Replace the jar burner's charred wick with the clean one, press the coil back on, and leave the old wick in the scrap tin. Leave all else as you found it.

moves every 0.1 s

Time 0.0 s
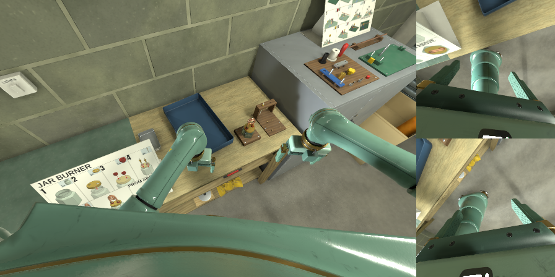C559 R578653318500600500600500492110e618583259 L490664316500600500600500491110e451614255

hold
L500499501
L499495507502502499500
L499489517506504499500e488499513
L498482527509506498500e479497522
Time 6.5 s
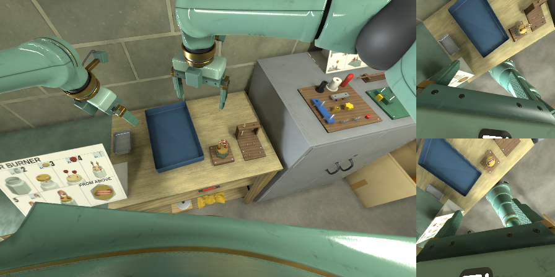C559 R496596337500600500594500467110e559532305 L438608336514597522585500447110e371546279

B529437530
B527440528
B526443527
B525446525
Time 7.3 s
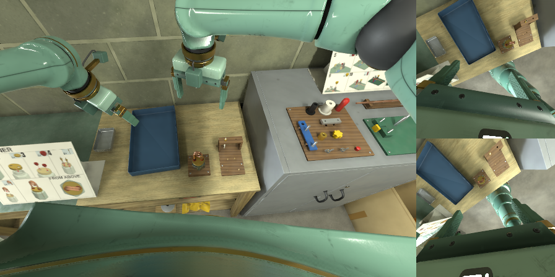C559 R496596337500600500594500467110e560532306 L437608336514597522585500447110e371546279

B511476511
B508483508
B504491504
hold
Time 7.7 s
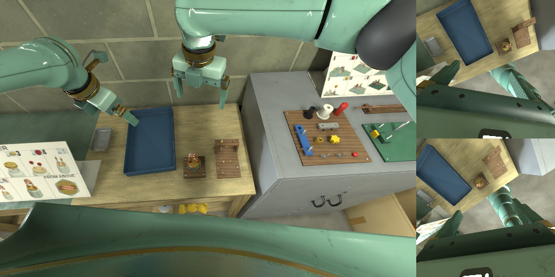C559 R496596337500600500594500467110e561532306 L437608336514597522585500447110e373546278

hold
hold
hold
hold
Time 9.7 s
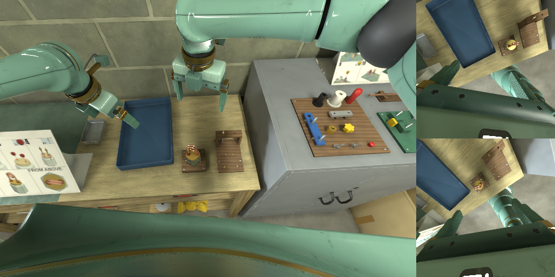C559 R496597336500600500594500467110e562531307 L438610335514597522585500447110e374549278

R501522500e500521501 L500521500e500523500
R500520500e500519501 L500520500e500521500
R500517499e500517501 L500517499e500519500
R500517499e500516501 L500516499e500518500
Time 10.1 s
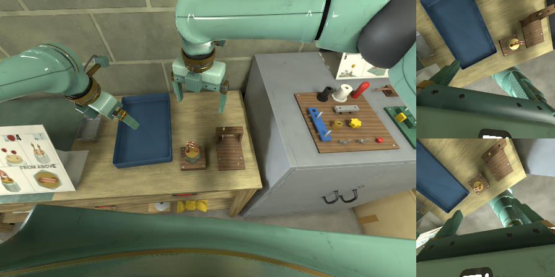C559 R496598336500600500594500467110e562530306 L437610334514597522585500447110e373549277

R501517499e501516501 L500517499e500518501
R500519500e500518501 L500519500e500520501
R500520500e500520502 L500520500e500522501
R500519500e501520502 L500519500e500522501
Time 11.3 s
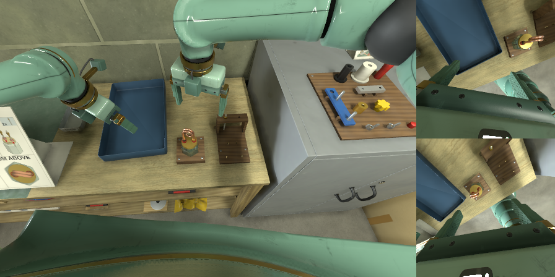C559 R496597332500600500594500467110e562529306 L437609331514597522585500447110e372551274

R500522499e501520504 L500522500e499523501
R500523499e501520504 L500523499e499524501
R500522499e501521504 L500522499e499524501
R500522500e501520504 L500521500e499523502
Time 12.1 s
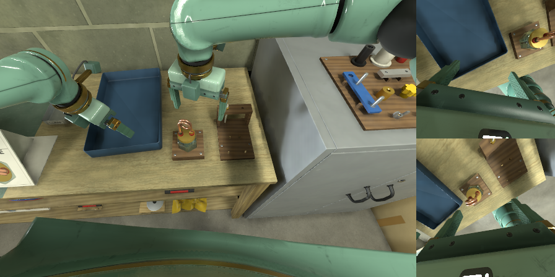C559 R495595327500600500594500467110e563525304 L436607325514597522585500447110e371550270

R500503499e500501501 Le500505500
hold
hold
hold
L504503499501501499478
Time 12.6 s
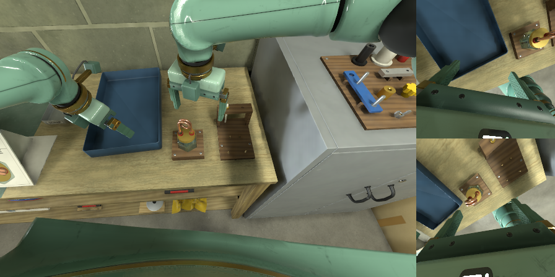C559 R495595327500600500594500467110e563525304 L437607325514597522585500447110e371551270

L509504499503503497500
L515507500506505495500
L520509501509506493500
L525511500510508491500
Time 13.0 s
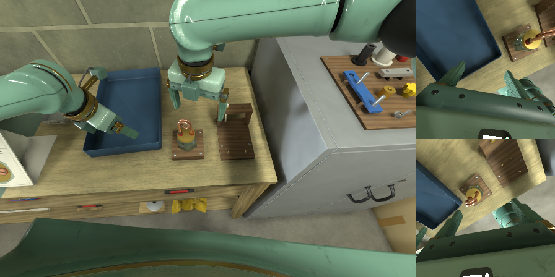C559 R495595327500600500594500467110e563525304 L441610326521594527582499443088e371553269

L528512499511509490500
L529512499511509489500
R500500500500500500460 L530512499511509489500
R495501502500500500460 L529512499512510489500
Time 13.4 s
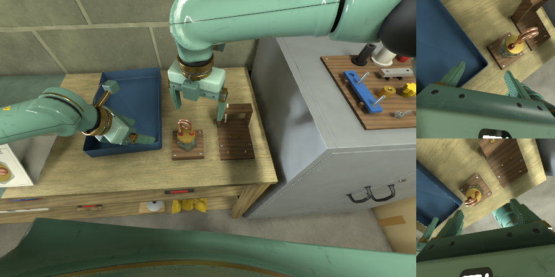C559 R495595327500600500594500467105e563525304 L453615325538585537574497432088e371558267

R488504503500500500477 L529512499512510489500
R480508505 L529512499512509489500
R476513506 L529512499511509489500
R480519505 L528514498510508490500
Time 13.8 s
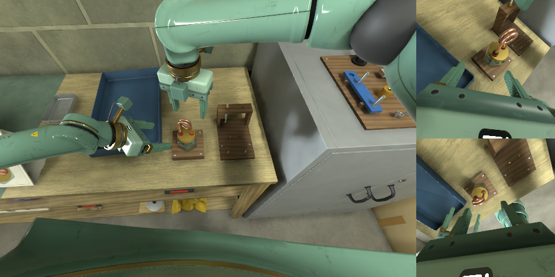C559 R489598329500600499594500467066e554529304 L466620325556570544563498422088e374566266

R488524503 L525516499508507492500
R495522502 L520514499506505494500
R499515500 L514511500504503496500
R500507499 L507506500
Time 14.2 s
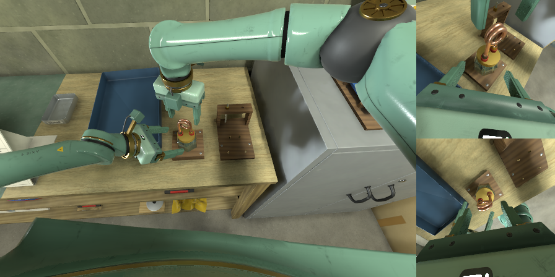C559 R484607330500600499594500467066e550535304 L476626325567559545555500417088e378574266

L503502499500501499500
R500500500
L500500500
hold
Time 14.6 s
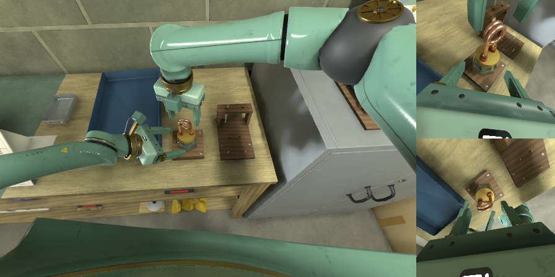C559 R484608330500600500594500467066e550535304 L477627325569558544554500416088e378575266

hold
hold
R500506500 L504502503500500500492
R500513500 L509506506
R499519500500499500500 L513509509500499500500
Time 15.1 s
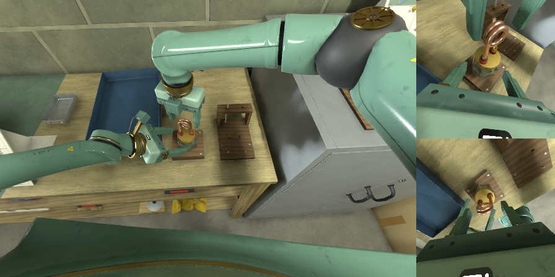C559 R484612330500600500594500467066e550537304 L479629327569558544554500416080e380576268

R499521500 L515510510
R499519499 L514509508
R500514499 L511506506
R500508499 L506503503
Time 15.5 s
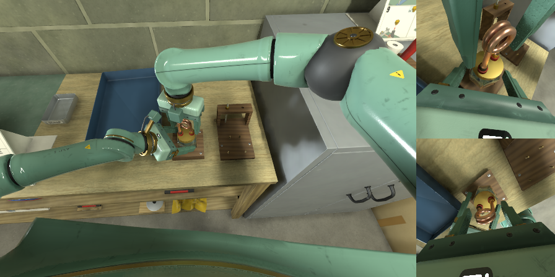C559 R484619330500600499595500468066e548543303 L485633330568558545555500416080e386582271

hold
hold
R500499500501500500460 L500500499501500500480
R500499500501500500460
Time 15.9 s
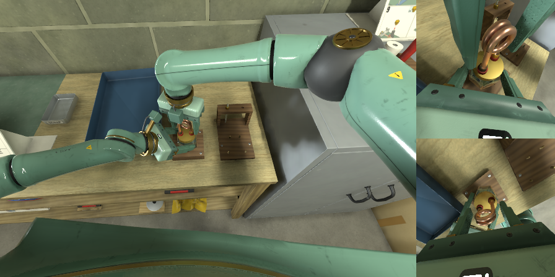C559 R484619330500600500595500468062e548543303 L485633330568557545555500416068e386582271

R500500500500500500460 L500500500500500500500
R500500500500500500490
R500500499500500500490
R500500499500500500490
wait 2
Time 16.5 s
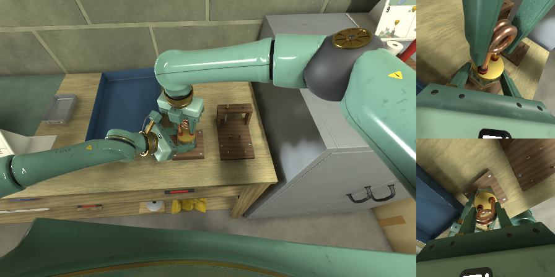C559 R484619330500600500595500468040e548543303 L485633330568557545555500416064e386582271

R500494499
R501487499
R501476499
R505472497 L500500499500500500516
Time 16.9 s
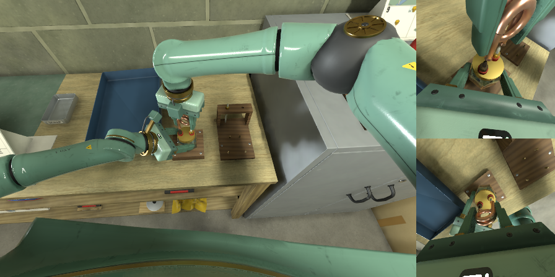C559 R484612330500600500595500468040e549540304 L485633330568557545555500416066e386582271

R520477488
R536487479
R545493473
R548496471 L501498500
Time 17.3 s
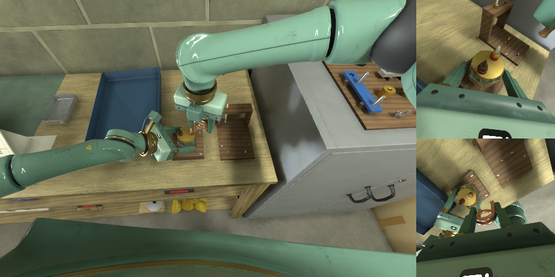C559 R499607321499600501595501468040e565532304 L484633330568557545555500416080e386582271

R548497471 L499496500498499501500
R547498471 L498494499496497503500
R544499473 L496490498493496505500
R538498477 L495485497490495507500
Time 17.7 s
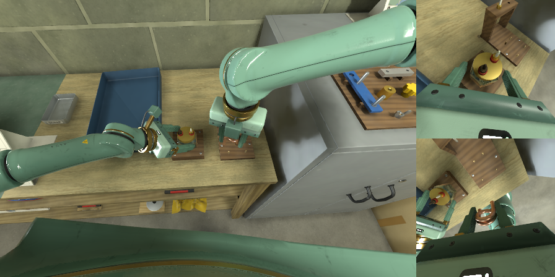C559 R517606310499600501595501468040e585527300 L484630330564563544558497419080e385580272

R528499483 L493482496488494508500
R518499489 L492481496486494509500
R509500494 L492480495486494510500
L493480495486493510460
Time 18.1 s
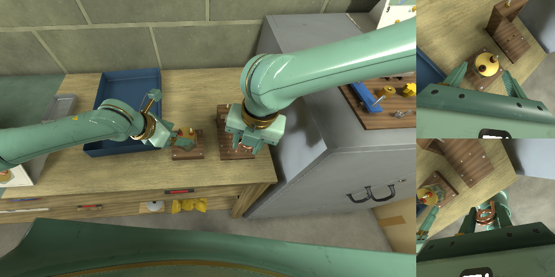C559 R525606305500600500595500468040e593526297 L480621328550580534567490426075e386575279

L494483496486493510460
L496487498487493510471
L499491501488492511500
L501494503489491512500
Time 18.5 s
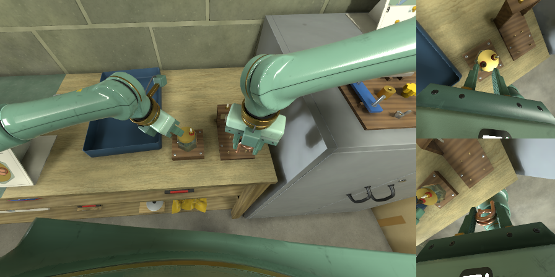C559 R525606305500600500595500468040e593526297 L478616328533591523577488437030e391570289

L502496503489491512500
L503496503489491512500
L502496503489491512500
L502496502489491512500
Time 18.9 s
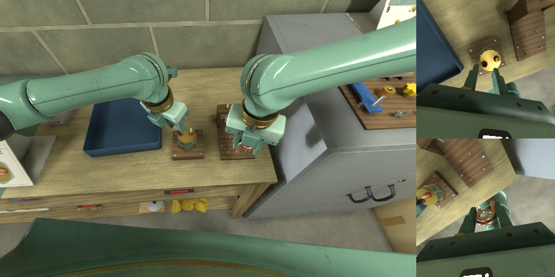C559 R525606305500600500595500468040e593526297 L479615329514598511586494450030e401565299

L502496502491492510500
L502496502492493509500
L501497501494495507500
L500498501496497504500
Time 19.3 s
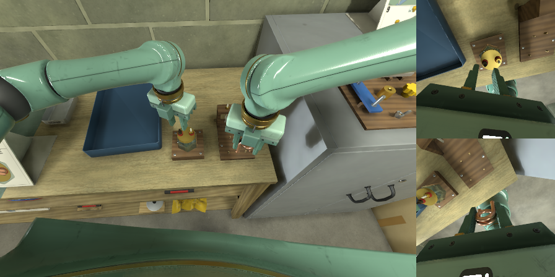C559 R525606305500600500595500468040e593526297 L480614330502600502591499458030e410559306

L500499500
hold
hold
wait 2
L500505500
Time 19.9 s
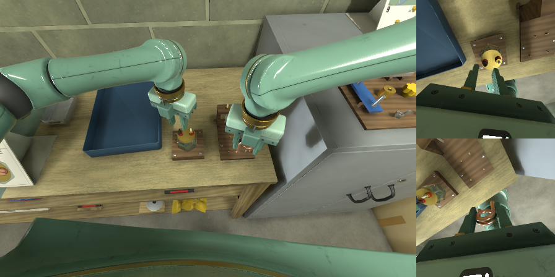C559 R525606305500600500595500468040e593526297 L480614330500600500591500459030e411559307

L500511500500500501500
L500515499
L500516499
L499514500
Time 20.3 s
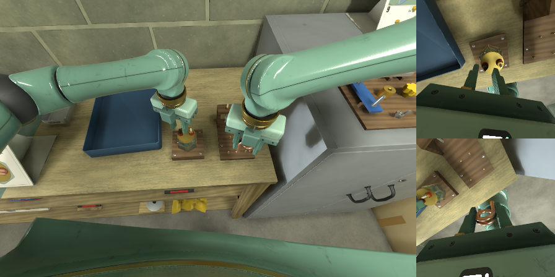C559 R525606305500600500595500468040e593526297 L480619330499600500591500459030e412562306

L499511500
L500506499
L500502499
hold
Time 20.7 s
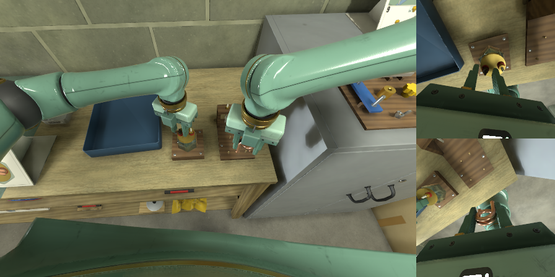C559 R525606305500600500595500468040e593526297 L480623330500600500591500459030e412564305

L500499500500500500470
hold
hold
L500500499
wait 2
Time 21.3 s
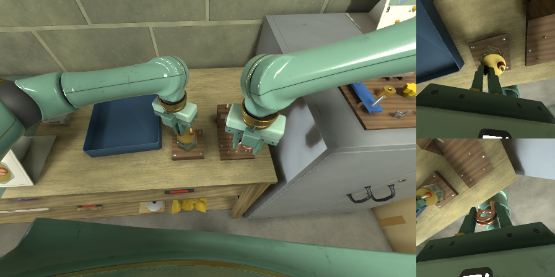C559 R525606305500600500595500468040e593526297 L480623330500600500591500459011e412564305

hold
hold
L500492500
L500484500
L500474500
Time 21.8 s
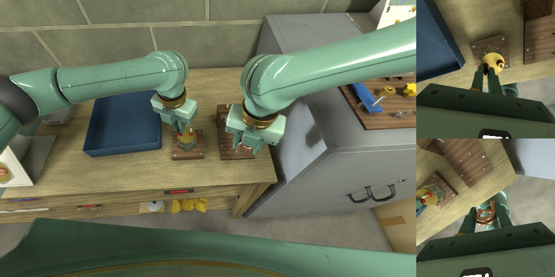C559 R525606305500600500595500468040e593526297 L480620330500600500591500459011e412562306

L500466499
L500458499
L501453500
L500455500
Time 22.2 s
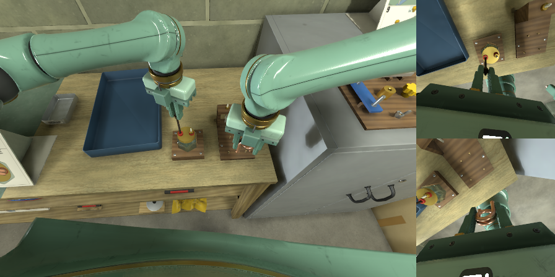C559 R525606305500600500595500468040e593526297 L480603330500600500591500459011e411550309

L500461499
L500471500
L500482500
L500491500
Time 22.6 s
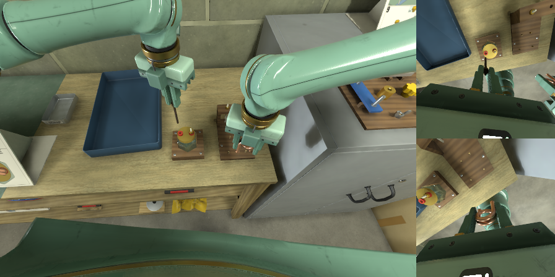C559 R525606305500600500595500468040e593526297 L480590330499600500591501458011e411541310

hold
hold
hold
B499501498
B497504493
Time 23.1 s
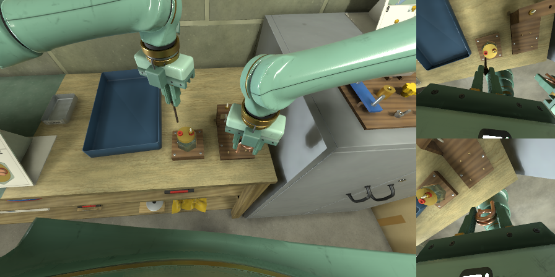C559 R525606305500600500595500468040e593526297 L480589330499600500591501459011e411540310

B493509486
B489513479
L499499498 B485518472
B482523465
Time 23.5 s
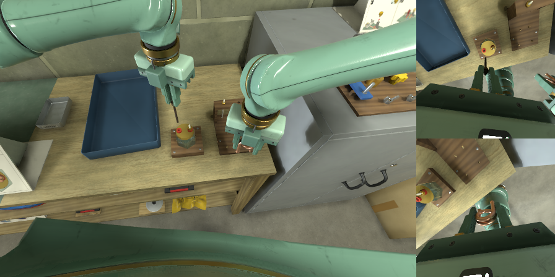C559 R525606305500600500595500468040e593526297 L480589330499600500591501459011e410540310

B479527458
B477530452
B474533448
B472536443
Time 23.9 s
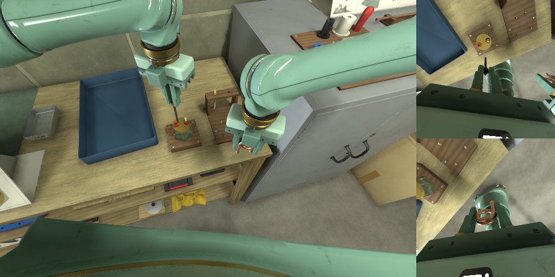C559 R525606305500600500595500468040e593526300 L480589330499600500591501459011e410540309

B471539440
B470540438
R499499500 L499500500500500499500 B469541437
B468542436
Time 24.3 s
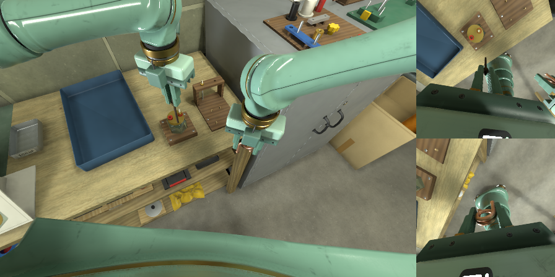C559 R525606305500600500595500468040e593526301 L480589330500600500591500459011e411540309

B468541436
B469541436
B471539439
B471538442
